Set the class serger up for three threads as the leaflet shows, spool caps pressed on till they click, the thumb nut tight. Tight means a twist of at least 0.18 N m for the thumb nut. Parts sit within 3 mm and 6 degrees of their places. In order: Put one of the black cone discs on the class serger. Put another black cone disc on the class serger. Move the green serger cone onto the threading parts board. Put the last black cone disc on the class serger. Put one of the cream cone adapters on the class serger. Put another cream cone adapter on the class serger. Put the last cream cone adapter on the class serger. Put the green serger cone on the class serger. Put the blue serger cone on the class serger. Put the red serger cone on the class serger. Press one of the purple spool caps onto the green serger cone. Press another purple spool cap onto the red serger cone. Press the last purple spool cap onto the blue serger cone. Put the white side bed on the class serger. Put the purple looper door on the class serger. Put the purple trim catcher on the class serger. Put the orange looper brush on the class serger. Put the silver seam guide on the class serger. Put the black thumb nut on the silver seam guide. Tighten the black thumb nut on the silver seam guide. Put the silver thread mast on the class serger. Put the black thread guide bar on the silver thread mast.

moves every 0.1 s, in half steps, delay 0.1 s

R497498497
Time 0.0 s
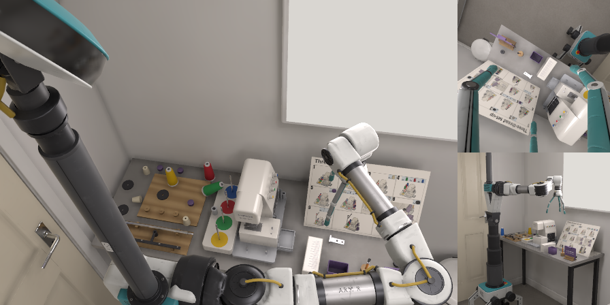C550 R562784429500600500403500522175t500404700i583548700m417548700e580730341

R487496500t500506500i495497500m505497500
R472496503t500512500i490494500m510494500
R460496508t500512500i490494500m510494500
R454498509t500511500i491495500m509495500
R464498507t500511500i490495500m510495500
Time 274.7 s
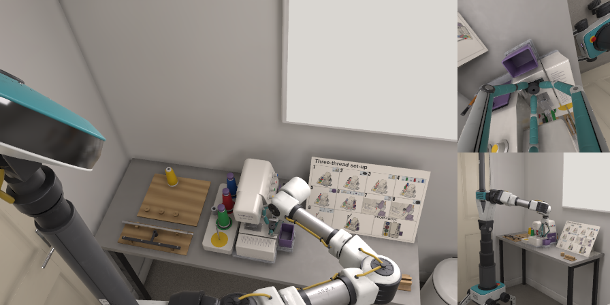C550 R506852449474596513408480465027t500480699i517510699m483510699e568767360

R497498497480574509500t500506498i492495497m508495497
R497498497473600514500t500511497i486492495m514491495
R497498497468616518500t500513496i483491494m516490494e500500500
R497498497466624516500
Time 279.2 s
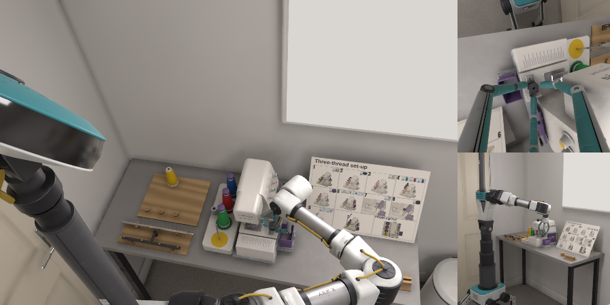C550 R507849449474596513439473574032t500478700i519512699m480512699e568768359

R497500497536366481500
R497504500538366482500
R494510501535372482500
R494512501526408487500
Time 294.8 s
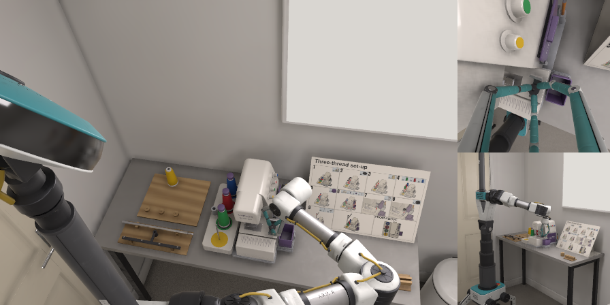C550 R507852449474596513582529451016t500488697i514506697m486509699e567772358

R494500498t500503499i492498498m507494497
R495496496t500501500i500499500m501501500
R498490496505476497500t500499500i501500500m500501500
R499486494516436490500t500498500i501500500m499501500
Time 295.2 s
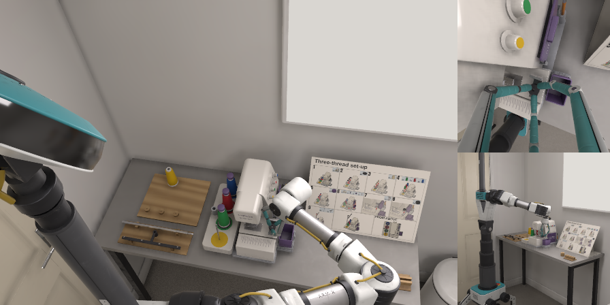C550 R507851449474596513582529451018t500488697i515507698m485510699e567772358

R501484496527398486500t500497500i501500500m498501500
R500486497534376484500
R498492499535368482500t500497501i501501500
R498496499536366481500t500495502i502502501m498500500e503490500
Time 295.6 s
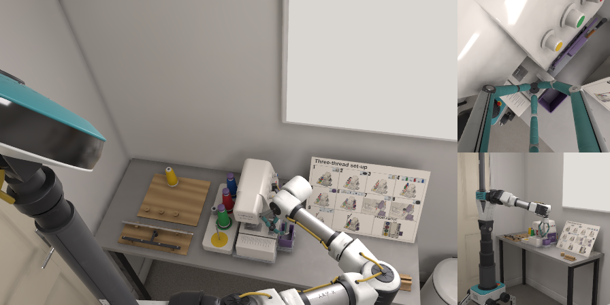C550 R507850448474596513597525506022t500485697i516508698m483511699e568772358

R498498499536366481500t500495502i502503501
R498496499538366482500t500496501i502502501
R498498496536366481500t500497501m499501501
R498498499536366481500
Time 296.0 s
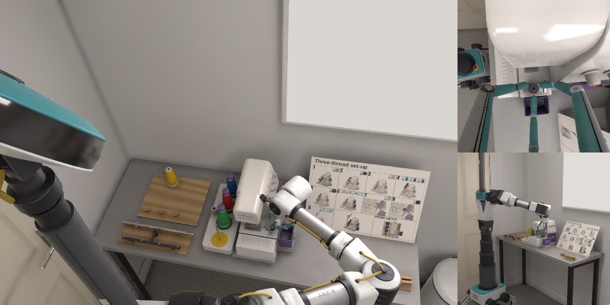C550 R507849449474596513565507575029t500479699i518510699m482511699e568770358

R498498499536366481500i501501500
R498496499535366482500
R497496497535366482500e504492495
R497496497536366481500
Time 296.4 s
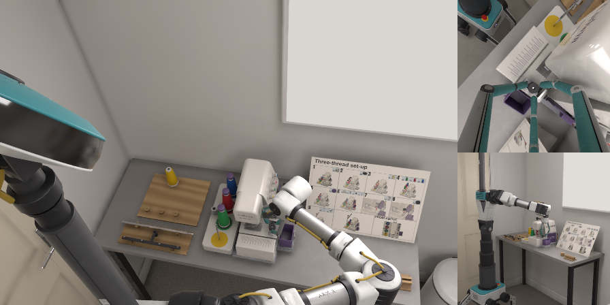C550 R507849449474596513495485599031t500478699i519511699m481512700e568770358

R497498497538366482500
R498498499536366481500
R498498499536366481500
R498498499536366481500e503490500
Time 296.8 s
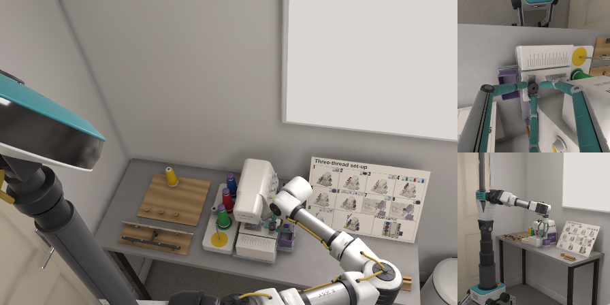C550 R507849449474596514427471562031t500478699i519511699m481512700e568769358

R497502497536366481500
R496508499536366481500
R493512499531390484500
R493514502520430491500
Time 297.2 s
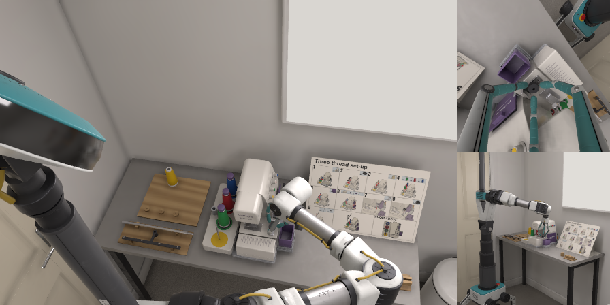C550 R507850449474596514404475489031t500478699i519511699m481512700e568768358

R494510501
hold
hold
hold
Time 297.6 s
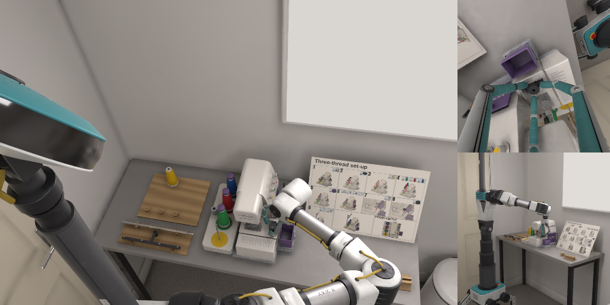C550 R506852449473595514408479467031t500478699i519511699m481512700e568769359

hold
R497498497497506500500t500505500i497498500m505497499
R497498497493516499500
R498498499490530502500t500504500i497498500m504497500
R496496499485548506500t500502499m501499499
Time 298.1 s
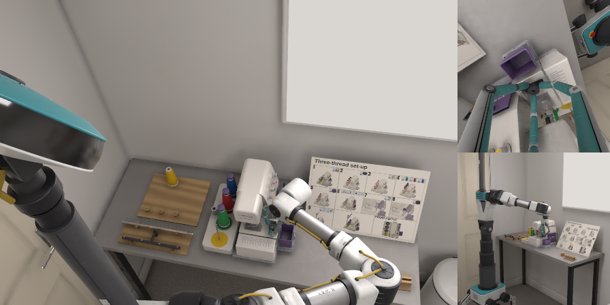C550 R506852449474596513406479472024t500481700i517510699m485509699e568769359

R497498497478574511500t500506498i493496498m506496498
R497498497473600514500t500508498i491496497m508495497
R497498497469616516500t500507498i493497498m506495498
R497496497466622516500t500508498i491497497m507494497e501498498
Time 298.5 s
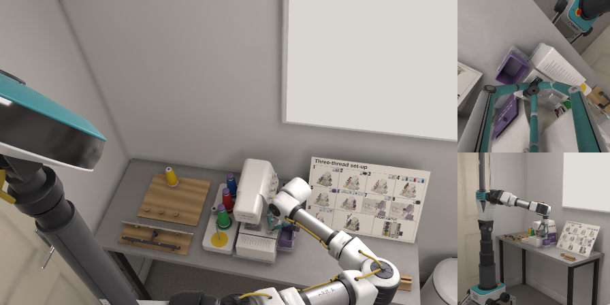C550 R506852449474596513405472517022t500482699i516508699m487509699e568770359

R497496497466624516500t500509497i489496496m509493496
R497498497465626518500m508492497
R497498497465626518500t500510497i488495496m507489497
R497500497465626518500t500512496i486494495m505486497
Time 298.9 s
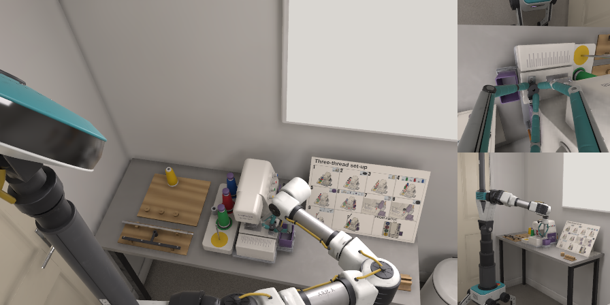C550 R506852449474596513443474578020t500482699i515508699m491512698e568770359

R497500497465626518500t500513496i485493494m506484496
R495500496465626518500m504484496
R495502496465626518500t500514495i487495495m503483497
R495502496464626519500i491495497m507484495e501500496
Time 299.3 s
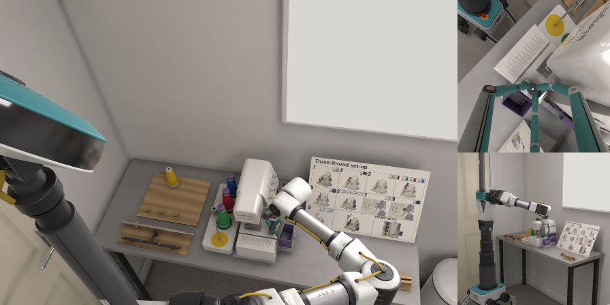C550 R506852449474596514511489599017t500482699i510507696m488509698e568771359

R497502495465626518500i494495498m509485495
R495502496465626518500
R494504495465626518500
R493502497464626519500
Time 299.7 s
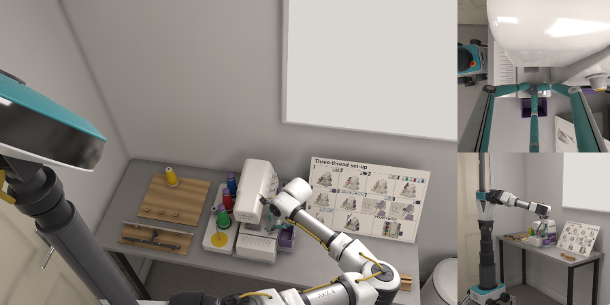C550 R507852449474596514574510567017t500482699i510507696m488509697e568771358

R493504497464626519500t500515495i494496499m508484496
R493506497464626519500t500507498m510493497
R490506497465626518500t500506498i493495498m512492496e501504496
R490506497468620518500t500508498i491495498m512491495e500500500
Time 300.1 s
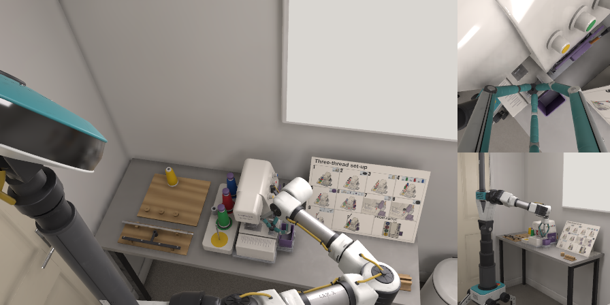C550 R507851449474596514596527498014t500487697i511505696m489510698e567773358

R491506498477586512500t500509498i489496498m512488495
R491506498487548507500
hold
hold
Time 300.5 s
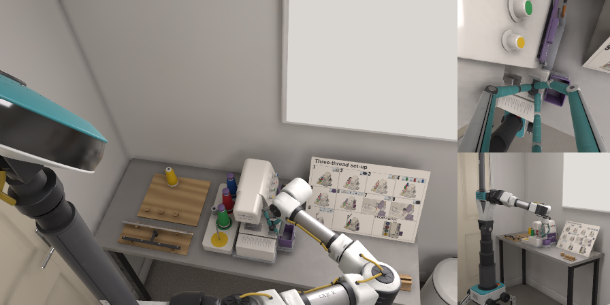C550 R507851449475596514583529452014t500488698i512500695m493515697e568772358

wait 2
R491502498t500506498i491501499m508489497
R493496497500492500500t500500499i497504501m501493499
R494488495508458496500t500493501i504508503m493498501
R497482495519418492500t500491502i507510504m491500502
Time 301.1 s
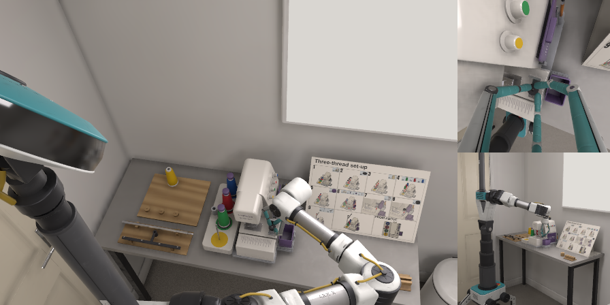C550 R507851449475596514583529452014t500488697i512501696m493515698e568772358

R498484496529388487500i507510504m490499502
R498488499533376485500i504506502m492496501
R499494502533372485500i501501500m496497500
R499494502533372485500i499499499m499498500
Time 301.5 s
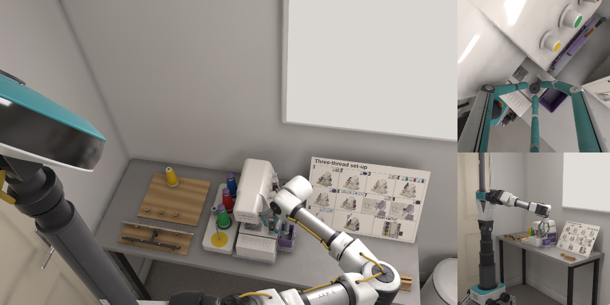C550 R507849449473595513596527504031t500479699i519512700m482513700e568771358

R497496500531372487500
R497496500533372488500m501500500
R497496500533372488500e499492507
R497496500534372489500
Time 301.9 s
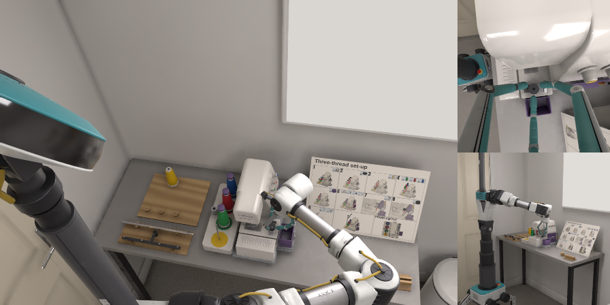C550 R507849449472596510569513571030t500479699i518511699m481511700e567772359

R497496500534372489500
R498498499533378491500
R498508499523412493500
R498518499514450496500
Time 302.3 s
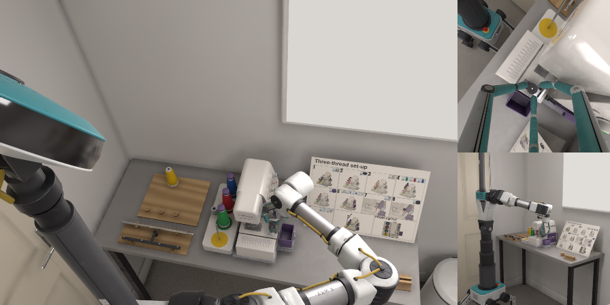C550 R506849449471595508505493600030t500479699i518511699m481511700e567771361

R497524497
R494520498
R494516498
Rm494503502
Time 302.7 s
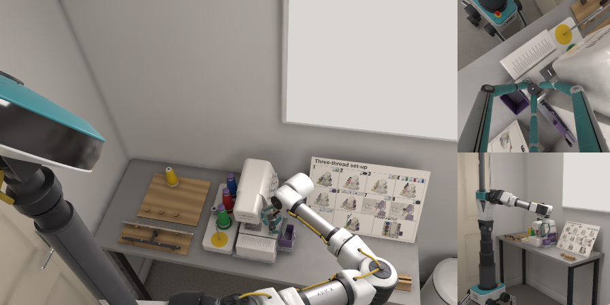C550 R507851449471595508483486598026t500479699i518511699m486508697e567772361

Rm492504503
Rm491504504
Rm489505505
Rm488505505
R495508496t500498500i503501501m486507506
R497502497m484507506
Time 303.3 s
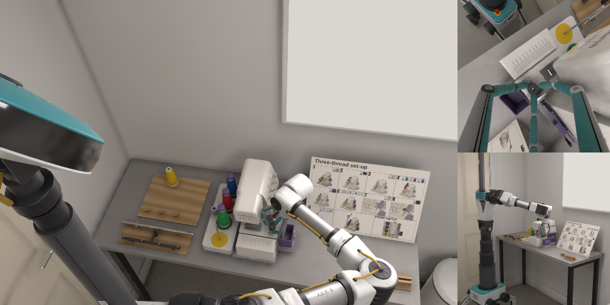C550 R507851449472596509483486597025t500479699i518511699m487508697e567772361

R500494497m483508506
R503488497i503501500m482508506
R504486498i504501500m482508505
Rm483508504
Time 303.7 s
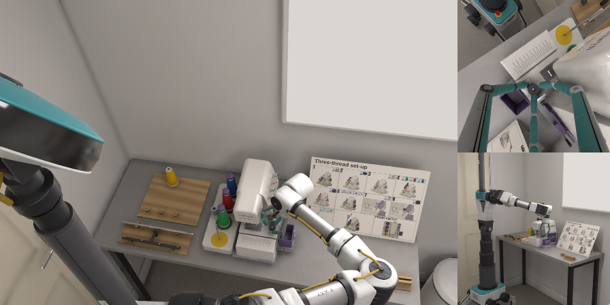C550 R507850449471595508482487597030t500477699i518511700m483510700e567772360

Ri501500500m500501499
Ri499500500m510496497
Rm511495497
Rm507496498
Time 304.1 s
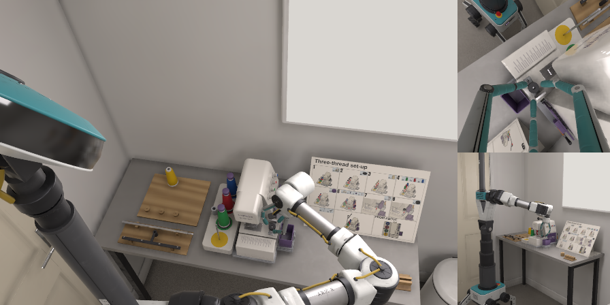C550 R507849449471595508483487598039t500477699i521512700m473515702e567771360

Ri499500500m503498499
R496504499498502499500
R493512499
R492518501
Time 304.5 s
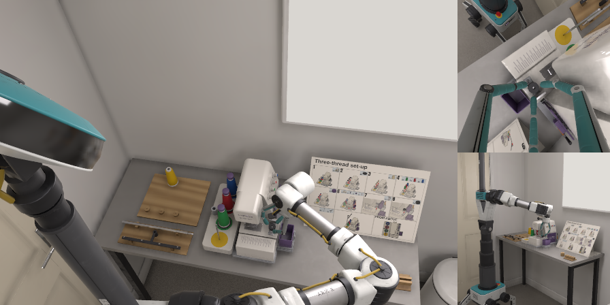C550 R507849449471596507483487598034t500477699i520512699m479512700e567771360

R492518501
hold
Rm501501500
Ri502501500
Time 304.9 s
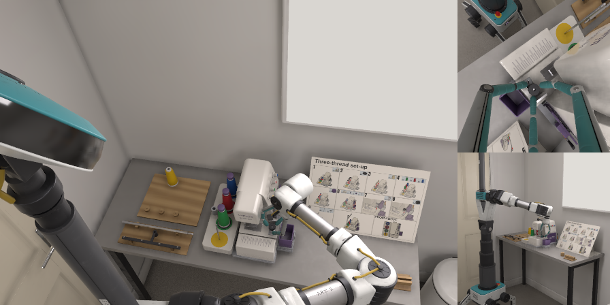C550 R507852449472596507484488598032t500477699i518511699m480510699e566772361

Rm501502500
hold
R494500498
Rt500505500i497498500m504499500
hold
Rt500504500i497498500m504499500
Rt500505500i496498500m504499500
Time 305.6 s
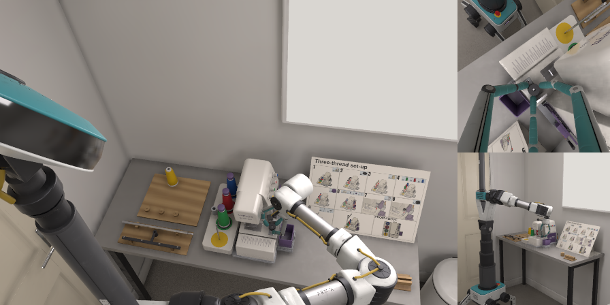C550 R507853449472596507484488598026t500481699i517510699m482509699e566773361

Rt500500501i501500500
Rt500499500i501500500m504499501
Rt500502499i498499499m501501500
Rt500516495i482490494m516492494
Rt500528489i467481485m531483485
Rt500534485i459475478m541477478
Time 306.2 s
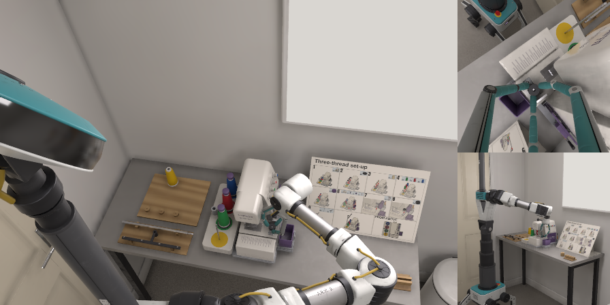C550 R506853449472596507484488598021t500483699i515509699m485508699e566773361

Ri461475478
Rm539476478
Ri462474478
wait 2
R496498499502514501500
R497498497502528501500
R495498496500538500500
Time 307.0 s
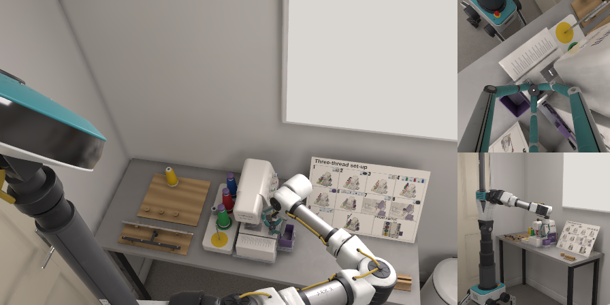C550 R506853449472596508487488598018t500485698i513509699m487509698e566773361

R495498496500542500500m537474479
R495498496500542500500
R495498496502544501500
R494498495503544500500
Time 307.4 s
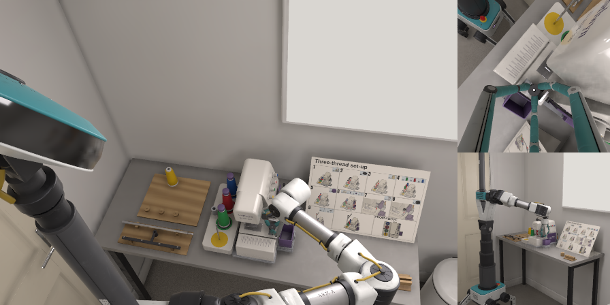C550 R506853449475596514510488599018t500485698i513508699m487509698e567772359

R493498497501544498500
R493498497500544500500i460476477m535472479e506496487
R493498497500542500500e505496491
R494496498502544501500i459477477m534470479
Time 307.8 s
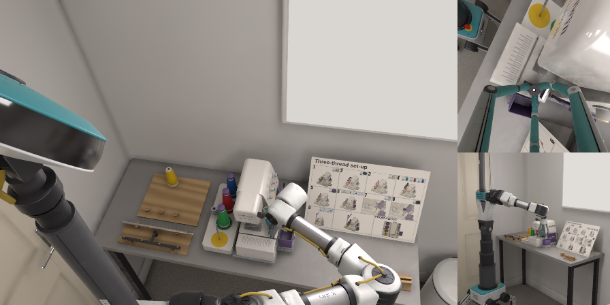C550 R506853449479596520533488593018t500485698i514508699m488510698e568773356

R493498497502542501500
R494498498502536501500
R494498498500526500500
R494496498500520500500
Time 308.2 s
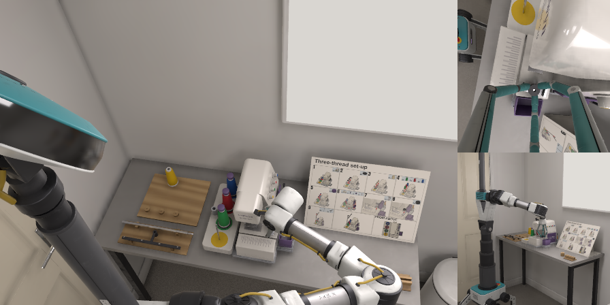C550 R506853449484596524553488584018t500485698i514508699m488510698e568773356

R494496498500516500500i458479477m533468479
R494496498502516501500
R494498498503516500500
R494498498501516498500
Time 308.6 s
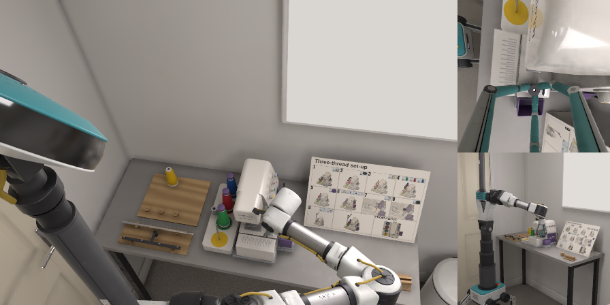C550 R506853449486596525560488579018t500485698i514508699m488510698e568773356

R497496497500496500500i458480477m532467479
hold
R498496499t500531487m532466478
hold
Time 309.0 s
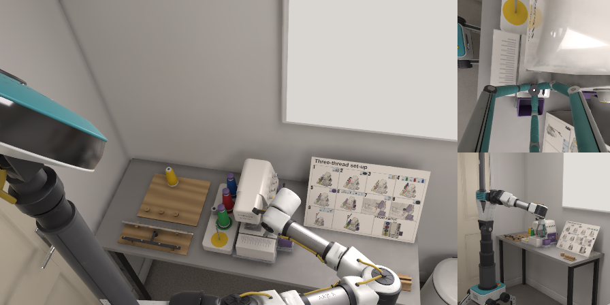C550 R506853449486596525560488579018t500485698i514508699m488510698e568774356

hold
Rt500519493i474487488m522482489
Rt500503499i495498499m504496499
Rt500499500i501500500m499500500
Rt500499500i501501500m499500500
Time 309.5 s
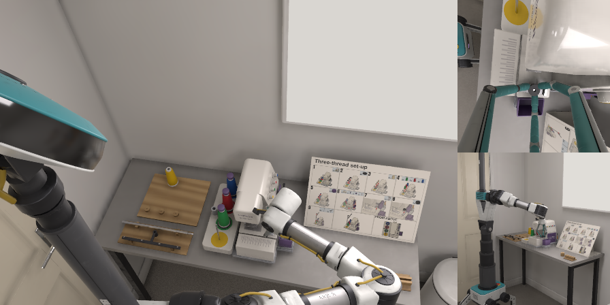C550 R506853449486596525559488580021t500484698i515509699m487511699e568773355

Rt500499500m499500500
Rt500498500i501501500m498500500
hold
Rm499500499
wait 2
R501478493t500499500i502501500m499500500
R504454488498500499500t500497501m498500501
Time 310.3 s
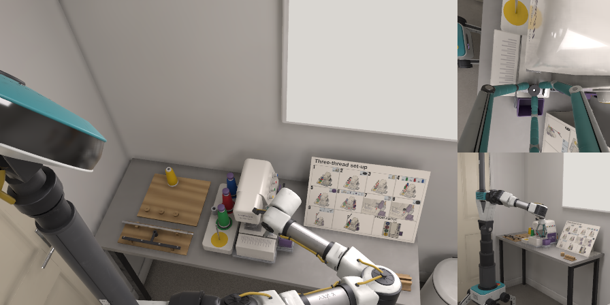C550 R506853449486596525560488579026t500481698i517510699m484512698e568773355

R513420487495500496500t500497501i502501500m497500501
R519394492489500494500
R525372510483500489500t500499500
R522362523477500487500t500499500i501500500
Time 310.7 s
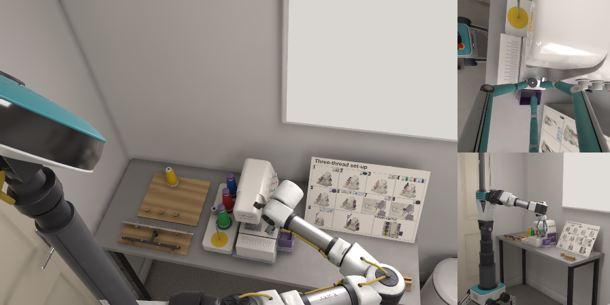C550 R509840447488597522560489580031t500478699i519511699m481512699e569769355

R505368522476500485500
R482380509476500488500e470476584
R464396478479500488500e474474567
R455410451479500488500e481472549
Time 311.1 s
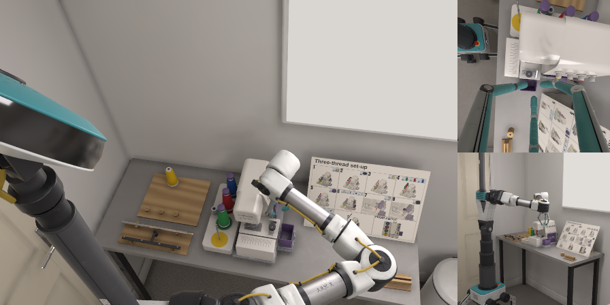C550 R510820449494599510559495581032t500477699i520511700m481512699e566766367

R459432439483500489500e490474528
R470452445488500493500e498474512
R482474462e503482500
Re504488495
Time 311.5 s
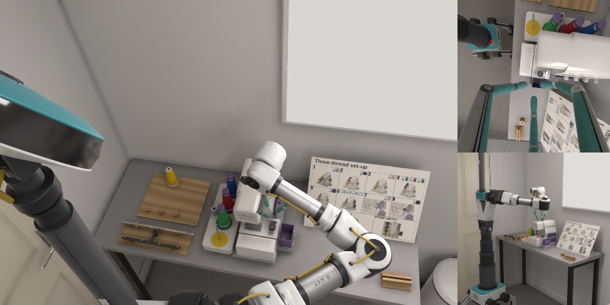C550 R505809440500600501559499581032t500477699i520511700m481512699e563761373

hold
hold
hold
hold
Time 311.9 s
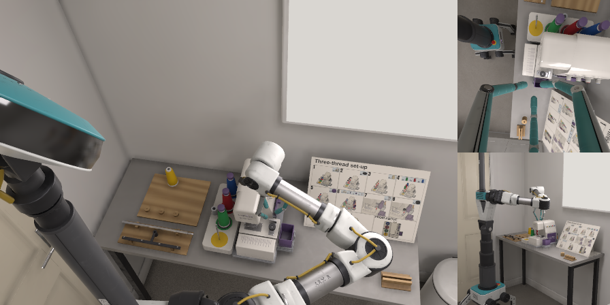C550 R504808439500600500559500581032t500477699i520511700m481512699e563760373

B496507500
B490518500
B483532500
B477543500
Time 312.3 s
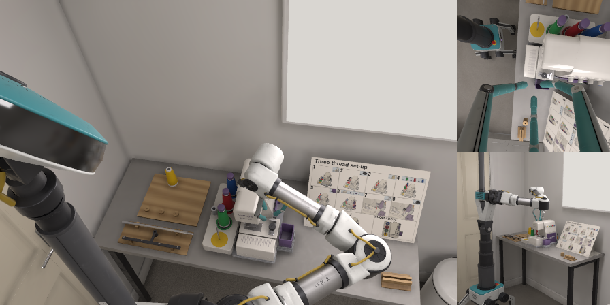C550 R501809436499600500559500581032t500477699i520511700m481512699e560760372

B472551501
B470554501
B471553501
B473548500
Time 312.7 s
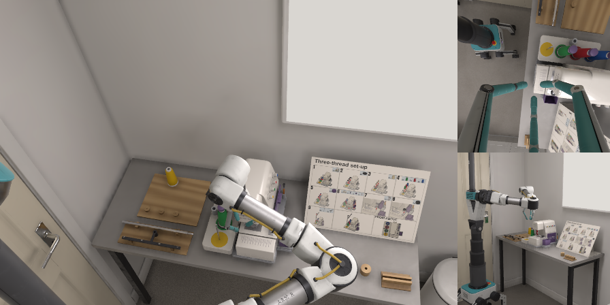C550 R476808426500600500559500581032t500477699i520511700m481512699e538760364

B476541500
B481531500
B489519500
hold
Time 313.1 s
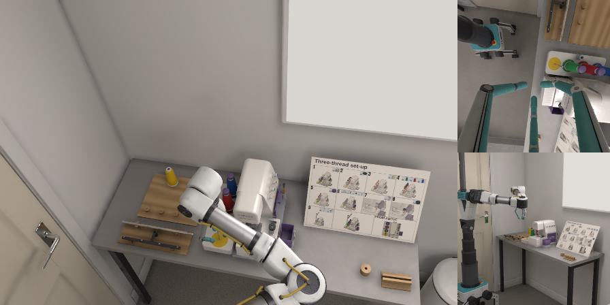C550 R459808418501600500559499581032t500477699i520511700m481512699e521760353

hold
hold
R503498497500500500500
hold
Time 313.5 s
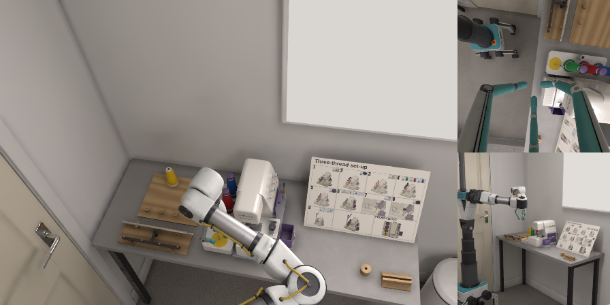C550 R461809418500600500559500581032t500477699i520511700m481512699e520760352

R488494498
hold
hold
hold
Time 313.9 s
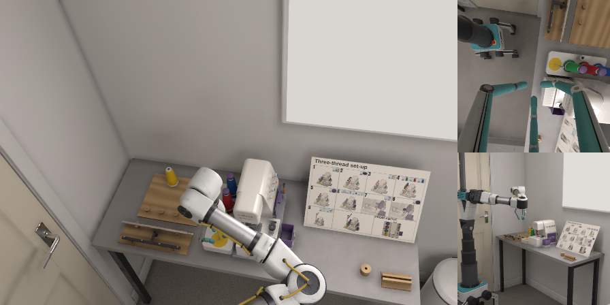C550 R460808418500600500559500581032t500477699i520511700m481512699e519760353

hold
R494476501500490500500e502484501
R486452504500476500500e498466512
R468428518500458500500e489442530
R449418531500442500500e474420548
